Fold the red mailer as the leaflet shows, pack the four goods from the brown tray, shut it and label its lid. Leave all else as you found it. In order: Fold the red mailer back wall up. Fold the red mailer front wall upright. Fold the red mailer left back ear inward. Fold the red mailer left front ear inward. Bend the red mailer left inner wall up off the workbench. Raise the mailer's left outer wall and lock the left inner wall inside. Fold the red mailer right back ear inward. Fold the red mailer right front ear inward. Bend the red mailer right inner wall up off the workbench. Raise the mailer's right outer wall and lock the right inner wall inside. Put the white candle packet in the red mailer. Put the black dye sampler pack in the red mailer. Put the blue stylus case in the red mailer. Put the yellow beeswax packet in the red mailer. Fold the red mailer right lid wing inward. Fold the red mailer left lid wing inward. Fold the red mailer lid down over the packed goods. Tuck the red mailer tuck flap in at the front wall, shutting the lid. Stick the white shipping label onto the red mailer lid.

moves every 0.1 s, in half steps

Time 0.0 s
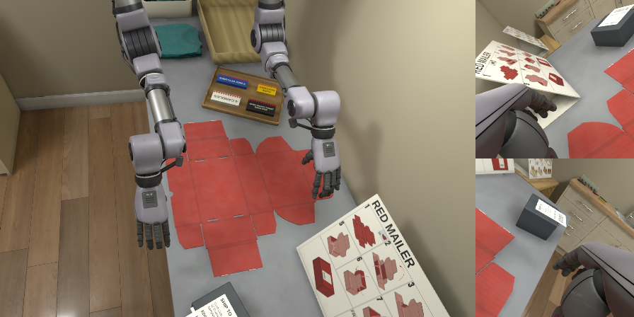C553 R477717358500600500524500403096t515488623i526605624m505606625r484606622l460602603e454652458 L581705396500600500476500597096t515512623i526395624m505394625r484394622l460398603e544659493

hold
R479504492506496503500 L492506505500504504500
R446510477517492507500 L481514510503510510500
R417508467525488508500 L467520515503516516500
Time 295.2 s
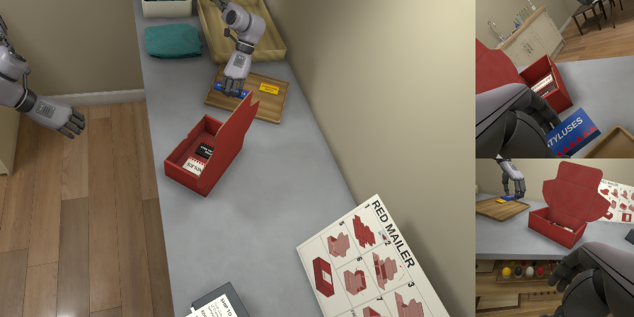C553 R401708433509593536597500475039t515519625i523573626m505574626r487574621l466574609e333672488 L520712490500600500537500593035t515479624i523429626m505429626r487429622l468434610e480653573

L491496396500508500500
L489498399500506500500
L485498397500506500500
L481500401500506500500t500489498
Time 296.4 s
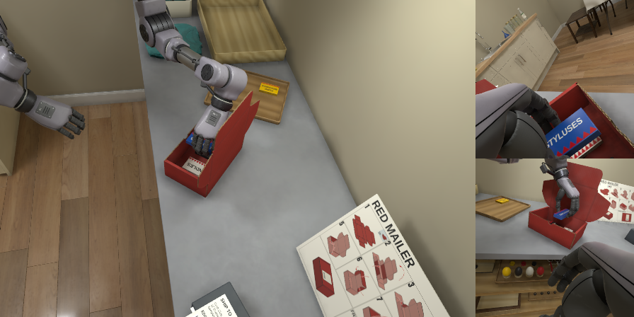C553 R401708433509593536597500475039t515519625i523573626m505574626r487574621l466574609e333672488 L501713425500600500548500588035t515479624i523429626m505429626r487429622l468434610e458668500

L472502450
L490500483
hold
hold
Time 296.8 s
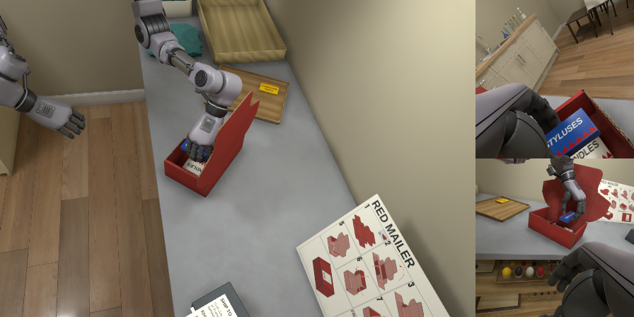C553 R401708433509593536597500475039t515519625i523573626m505574626r487574621l466574609e333672488 L498713419500600500548500588035t515479624i523429626m505429626r487429622l468434610e455666495

L500528500
L500556500
L500564502
L500560500
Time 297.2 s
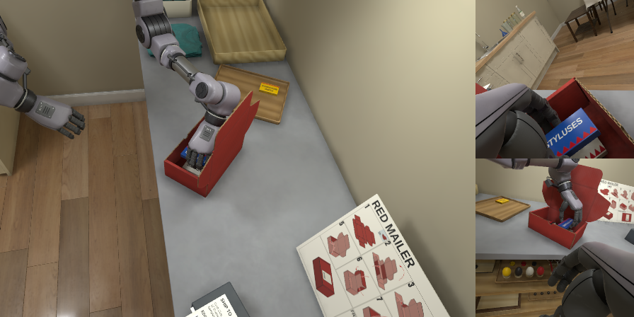C553 R401708433509593536597500475039t515519625i523573626m505574626r487574621l466574609e333672488 L497724419500600500548500588035t515479624i523429626m505429626r487429622l468434610e456666495

L500548500
L500534502
L500526502
L500522500
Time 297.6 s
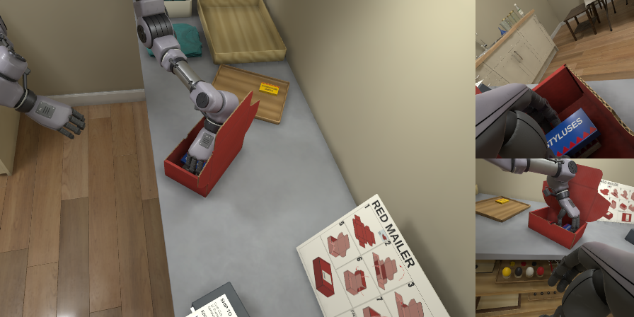C553 R401708433509593536597500475039t515519625i523573626m505574626r487574621l466574609e333672488 L497732419500600500548500588035t515479624i523429626m505429626r487429622l468434610e457665494

L500514500
hold
hold
hold
Lt500494499i500503499m500502499
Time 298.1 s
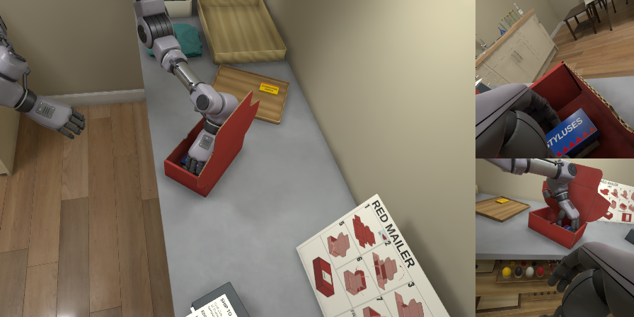C553 R401708433509593536597500475039t515519625i523573626m505574626r487574621l466574609e333672488 L497733419500600500548500588035t515479624i523429626m505429626r487429622l468434610e458665494

Lt500501500i500501500m500501500r500501500
Li500499500m500499500r500499500l500499500
hold
Lt500500499i500498500m500498500r500498500l500498500
